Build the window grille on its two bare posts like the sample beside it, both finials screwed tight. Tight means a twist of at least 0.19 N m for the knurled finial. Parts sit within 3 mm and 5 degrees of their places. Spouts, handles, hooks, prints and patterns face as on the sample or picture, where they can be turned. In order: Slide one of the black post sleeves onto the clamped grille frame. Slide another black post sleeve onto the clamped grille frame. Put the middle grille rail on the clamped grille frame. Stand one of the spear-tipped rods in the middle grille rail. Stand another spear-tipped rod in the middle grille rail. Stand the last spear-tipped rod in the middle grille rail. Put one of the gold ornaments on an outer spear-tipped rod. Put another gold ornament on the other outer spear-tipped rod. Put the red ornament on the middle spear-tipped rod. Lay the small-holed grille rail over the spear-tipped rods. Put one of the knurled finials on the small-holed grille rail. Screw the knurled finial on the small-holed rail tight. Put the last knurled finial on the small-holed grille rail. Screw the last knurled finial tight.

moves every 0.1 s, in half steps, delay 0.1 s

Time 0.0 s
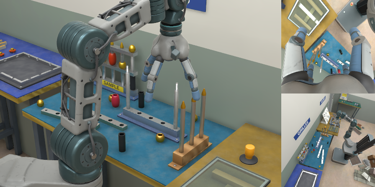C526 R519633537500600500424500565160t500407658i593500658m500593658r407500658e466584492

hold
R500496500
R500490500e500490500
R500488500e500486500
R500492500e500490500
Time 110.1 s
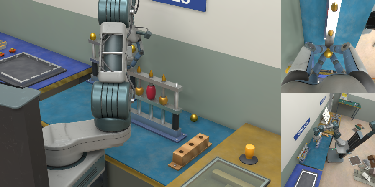C526 R485661646500600501400500491020t500480657i520500657m500520657r480500656e479589574

R500502500500612500500
R500502500498614501500
R500502500498614501500
R500502500500612500500
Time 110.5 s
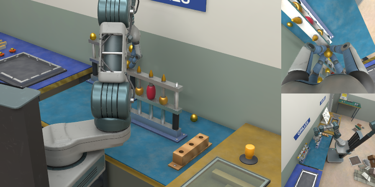C526 R485661646500600500426500567020t500480657i520500657m500520657r480500656e479589574

R500502500500612500500
R500502500500612500500
R500502500500612500500
R500502500500612500500e501502502
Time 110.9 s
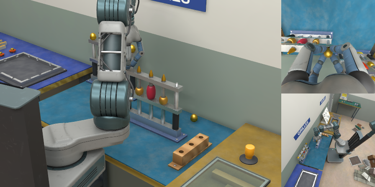C526 R485661646500600500499500600020t500480657i520500657m500520657r480500656e478587574

R500502500500614500500
R500502500500614500500
R500502500500612500500
R501502502500612500500
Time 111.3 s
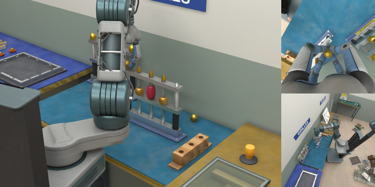C526 R485661646500600501573499568020t500480657i520500657m500520657r481500656e478587574

R501502502500612500500
R500502500501614502500
R500500500501614502500
R501500502500612500500
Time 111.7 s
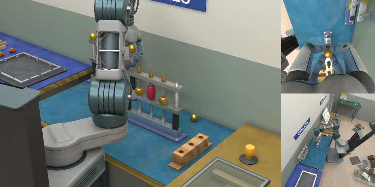C526 R485661646500600501600500493020t500480657i520500657m500520657r480500656e477586574

R501500502500612500500e499502503
R500500500500612500500
R500500500500612500500
R501500502500606500500
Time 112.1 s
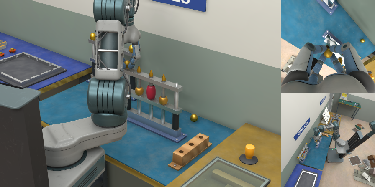C526 R485661646500600500562500422020t500480657i520500657m500520657r480500656e476586575

R500500500500568500500
hold
hold
hold
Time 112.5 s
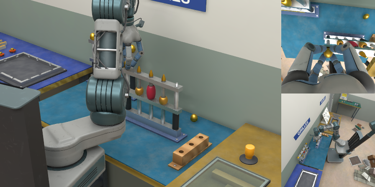C526 R485661646500600500516500401020t500480657i520500657m500520657r480500656e475585575

R500502500500506500500t500511495i484500492m500483491r515500492
R500502500500504500500t500499500i499500500m500499500r499500500
R500502500500462500500t500498500i502500500m500502500r498500500
R500502500500414500500t500496500i504500500m500504500r496500500
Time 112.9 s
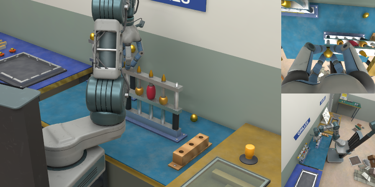C526 R485661646500600500514500401022t500480657i521500657m500521657r480500657e475585575

R500502500500392500500t500495500i505500500m500505500r495500500
R500502500500386500500t500495500i505500500m500505500r494500500
R500500500501386502500i503500500r497500500e513506498
R500500500501388502500t500499500r499500501
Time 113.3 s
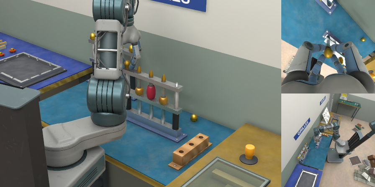C526 R485661646500600500575500434033t500474657i526500657m500526658r474500657e476586575

R502500499500388500500
R500500500500388500500
R500500500500388500500
R502500499500388500500
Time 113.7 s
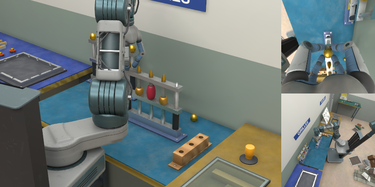C526 R484661646500600500599500510036t500473657i527500657m500527658r473500658e477587574

R500500500500386500500
R498500501500386500500
R500500500500388500500
R500500500500388500500
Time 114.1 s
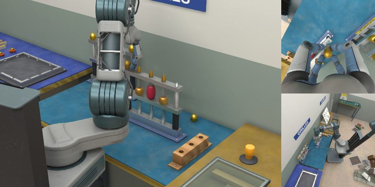C526 R484661646500600500559500581036t500473657i527500657m500528658r473500658e478587574

R500500500500388500500e506508499
R500500500500388500500
R502500499500388500500
R500500500500388500500
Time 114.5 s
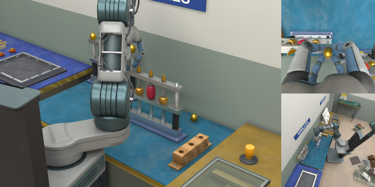C526 R485661646500600500481500598036t500473657i527500657m500528658r473500658e479588574

R498500501500388500500
R500498500502388499500
R500500500502388499500
R500500500500386500500
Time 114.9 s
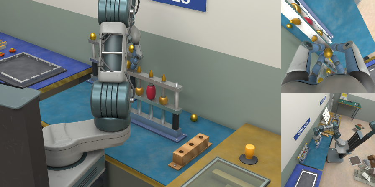C526 R485661646500600500415500553036t500473657i527500657m500528658r473500658e479589574

R500500500500386500500
R500500500500388500500
R500500500500388500500
R500500500500388500500
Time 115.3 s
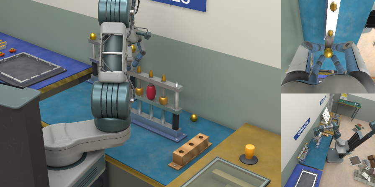C526 R485661646499600500404500473036t500473657i527500657m500528658r473500658e479589574

R500500500502388499500e503508496
R500500500502396499500t500504500i495500500m500495500r506500500
R501500497500444500500
R500500500500502500500t500504500m500495500r506500500
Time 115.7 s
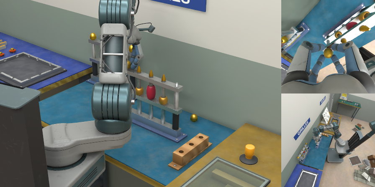C526 R485661646500600500453500412034t500474657i526500657m500527658r474500658e480590574

R500500500500558500500t500504500i495500500m500495500
R500500500500594500500t500504500i495500500m500495500r500500499
R501500502500608500500t500499500i501500500m500494500r500500499
R500500500500610500500t500507496i489500494m500488494r514500493
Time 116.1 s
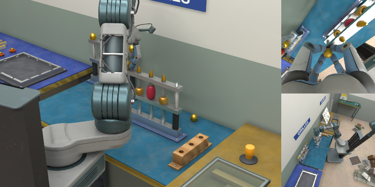C526 R485661646500600500428500430025t500478658i522500658m500522658r478500658e479590574

R500500500500612500500t500515492i477500487m500476486r526500487
R501500502500612500500t500521488i468500480m500468478r533500480e501502502
R500498500500610500500
R500498500500610500500t500519490m500469480r531500481
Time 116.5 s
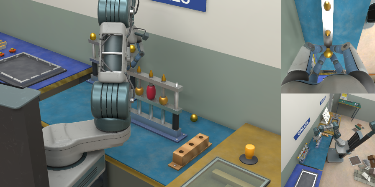C526 R484662646500600500400500504021t500480656i520500657m500520657r481500657e479589574

R500498500500612500500
R500498500500612500500
R500498500500610500500
R500498500498610501500
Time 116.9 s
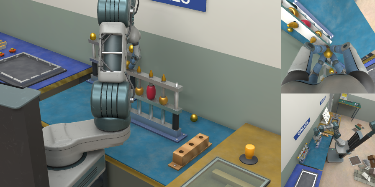C526 R485662646500600501435500576021t500480656i520500657m500519657r480500657e479588574

R500498500498610501500
R500498500500610500500e502502499
R500498500500610500500
R500498500500612500500
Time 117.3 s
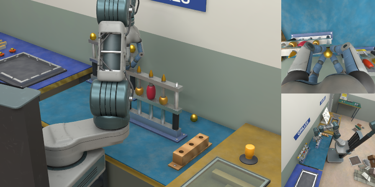C526 R485662646500600500509500600021t500480656i520500657m500519657r480500657e478588574

R500498500500612500500
R500498500500610500500
R500498500500610500500
R500498500500610500500
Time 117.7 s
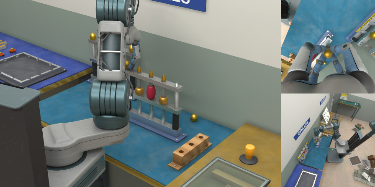C526 R485662646500600500579500561021t500480656i520500657m500519657r480500657e478587575

R500496500500610500500
R500496500500610500500e502500499
R500498500500612500500
R500496500502612499500
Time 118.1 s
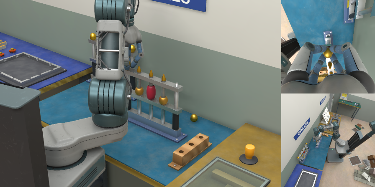C526 R485662646500600500599500485021t500480656i520500657m500519657r480500657e477587575

R500496500500610500500
R500496500500610500500
R500496500502612499500
R500496500502604499500
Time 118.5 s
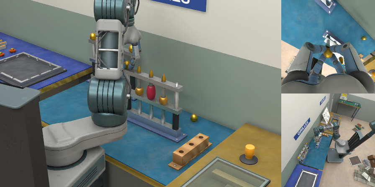C526 R485662646500600500557500418021t500480656i520500657m500519657r480500657e476586575

R500496500500566500500
hold
Rt500516492i473499484m501472482r529499483
Rt500512495i479499489m501477487r523499488
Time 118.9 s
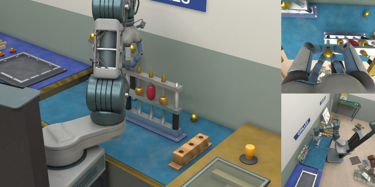C526 R485662646500600500511500401021t500480656i520500657m500519657r480500657e475585575

Rm501477487
Rm501477486
R501498502500504500500t500507497i489500495m501488494r512500494
R501498502500510500500t500500499i499500500m500499500r500500499
R500498500500484500500t500498500i502500500m500502500r498500500
R500498500500436500500t500496500i504500500m500503500r496500500
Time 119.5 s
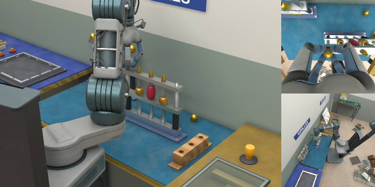C526 R485662646500600500508500400023t500479657i521500657m500521658r479500657e475585575

R500498500500400500500t500496500m500503499e509506496
R500500500500388500500
R502500499500386500500t500500499
R500500500500386500500t500500501i502500500m500503500r498500500
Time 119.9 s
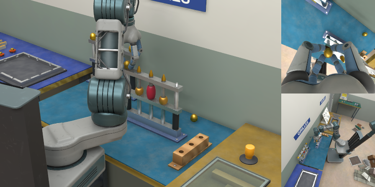C526 R485661646500600500564500423031t500474657i524500657m500524657r475500657e477586575

R500500500500386500500t500499501i502500500r498500500
R500500500501386502500i502500500
R500500500500386500500t500499500
R500502500500386500500
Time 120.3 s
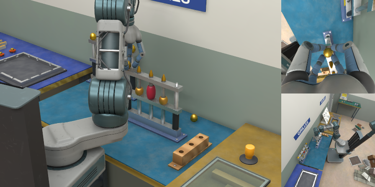C526 R485661646500600500600500496034t500474657i526500657m500527657r474500657e477586575

R499500498500388500500t500499500
R500500500500388500500e508510498
R500500500500386500500
R502500499500386500500
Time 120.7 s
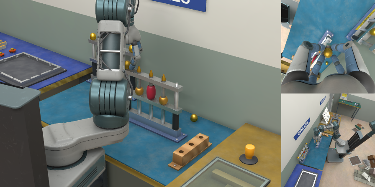C526 R485661646500600501570500571035t500473657i527500657m500527657r473500657e478587574

R500498500500386500500
R498500501500386500500
R500500500500386500500
R500500500500386500500
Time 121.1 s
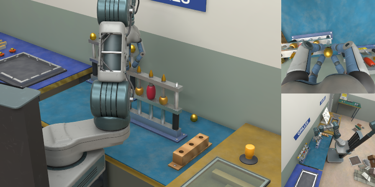C526 R485661646500600500483499599036t500473657i527500657m500527657r473500657e479588574

R500500500500388500500
R500500500500388500500
R500500500500386500500
R500500500502386499500
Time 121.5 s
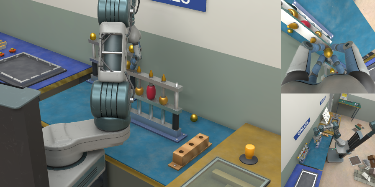C526 R485661646499600500422499563036t500473657i527500657m500527657r473500657e479588574

R500500500502386499500
R500500500499386498500
R500500500499386498500e501508502
R498500501500388500500
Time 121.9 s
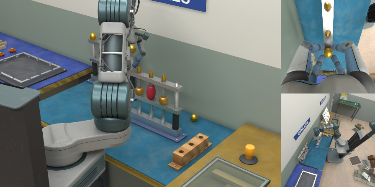C526 R485661646500600500401500484036t500473657i527500657m500527657r473500657e479589574

R501498497501388502500
R500500500500386500500
R500500500500416500500t500505500i495500500m500495500r505500500
R500500500500472500500
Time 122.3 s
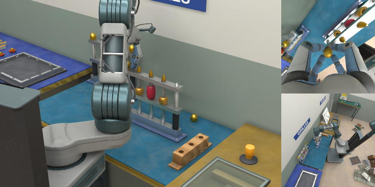C526 R485661646500600500446500416036t500473657i527500657m500527657r473500657e480590574

R502500499502532499500t500505500i495500500m500495500r505500500
R500500500502578499500t500505500i495500500m500495500r505500500
R498500501500604500500t500505500i495500500m500495500r501500500
R500500500498610501500t500504498i494500497m500494497r507500497e503504501
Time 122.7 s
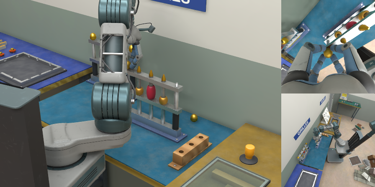C526 R485661646500600501436501423025t500478658i522500658m500522658r478500658e479589574

R500500500500610500500t500511494i482500490m500482490r519500490
R500500500500610500500t500518489i471500482m500471482r530500482
R500498500500612500500t500520488i470500481m500469480r532500480
R500498500500612500500i470500481
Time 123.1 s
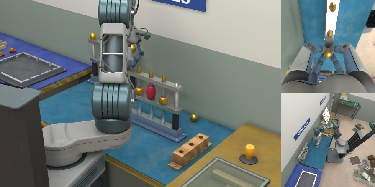C526 R485662646500600500400500494021t500480657i520500657m500520657r479500657e479589574

R500498500500610500500
R500498500500610500500
R501498502500610500500
R501498502500612500500
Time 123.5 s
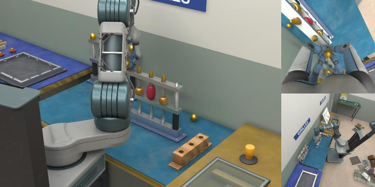C526 R485662646500600500427500568021t500480656i520500657m500520657r480500657e479588574

R501498502500612500500e501502502
R501496502500610500500
R500496500500610500500
R500498500500610500500
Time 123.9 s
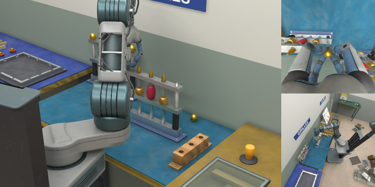C526 R485662646500600500499500600021t500480656i520500657m500520657r480500657e479588574

R500496500500610500500
R500496500500610500500
R500496500500612500500
R500496500500612500500
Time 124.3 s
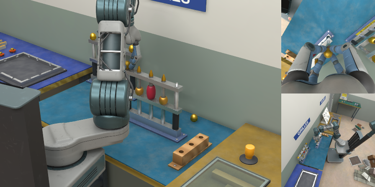C526 R484662646500600500572500570021t500480656i520500657m500520657r480500657e478587575

R500496500500610500500e500500500
R500496500500610500500
R500496500502610499500
R500496500500610500500
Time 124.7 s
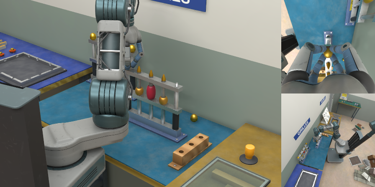C526 R485662646500600500600500496021t500480656i520500657m500520657r480500657e477587575

R500496500500610500500
R500496500500610500500
R500496500502612499500e499500498
R500496500500612500500
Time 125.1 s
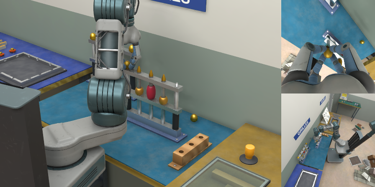C526 R485662646500600500566500425021t500480656i520500657m500520657r480500657e476586575

R500496500500586500500t500518490
R500496500500542500500
hold
Rt500516491i473500483m500473483r528500483
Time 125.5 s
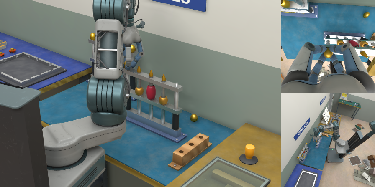C526 R485662646500600500512500401021t500480656i520500657m500520657r480500657e476586575

R500496500500500500500t500512494i479500488m500478488r522500488
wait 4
R500494500
R500492500
hold
Rt500514493i475500485m500475485r526500485
Rt500516492i472500483m500472483r528500483
Rt500513493i478500487m500477487r523500487
R500492500502506499500t500504498i492500496m500492496r508500496
R500492500502504499500t500499500i501500500m500501500r499500500
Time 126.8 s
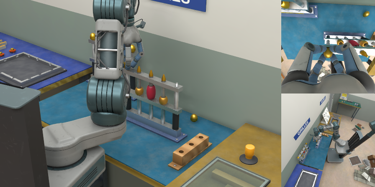C526 R485662646500600500511500401021t500480656i520500657m500520657r479500657e476586575

R500494500500462500500t500497500i503500500m500503500r497500500
R500494500500414500500t500496500i504500500m500504500r496500500
R499498498500392500500
R499502498500388500500
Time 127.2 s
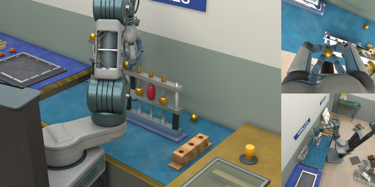C526 R485661646500600501548501412030t500476656i524500657m500525657r475500658e476586575

R500502500500386500500t500499500i502500500m500502500r498500500
R500502500500386500500t500499501i502500500
R499500498500386500500t500498501i502500500
R500500500500386500500
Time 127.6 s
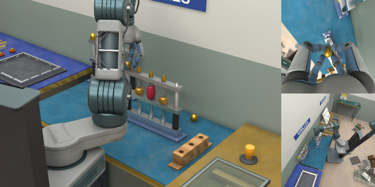C526 R485661646500600501597500476033t500474657i526500657m500527657r473500658e477586575

R502500499500386500500e509508500
R500500500500386500500
R499500498500386500500
R500500500500386500500
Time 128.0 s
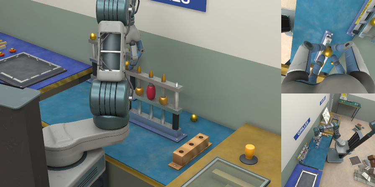C526 R485661646500600501583500556035t500473657i527500657m500527657r473500658e478587574

R500500500500386500500
R500500500500388500500
R500500500500388500500
R500500500500386500500
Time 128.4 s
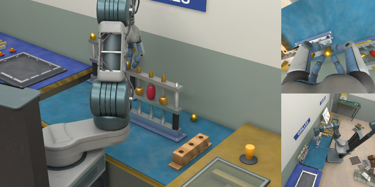C526 R485661646500600500514500599035t500473657i527500657m500527657r473500658e478588574

R500500500500386500500
R500498500502386499500
R500500500502386499500
R500500500500386500500e504508500
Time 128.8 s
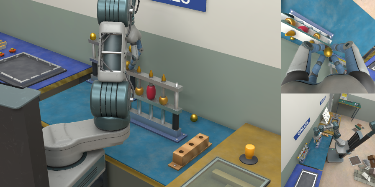C526 R485661646500600501436499577035t500473657i527500657m500527657r473500658e479588574

R500500500499388498500
R500500500500388500500
R498500501500386500500
R500500500500386500500
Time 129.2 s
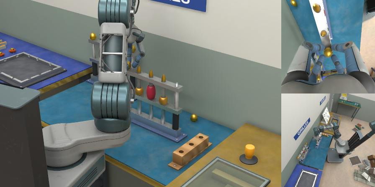C526 R485661646500600500400500504035t500473657i527500657m500527657r473500658e479589574

R500500500500386500500
R500500500502386499500
R500500500502386499500
R500498500500396500500t500505500i496500500m500495500r505500500
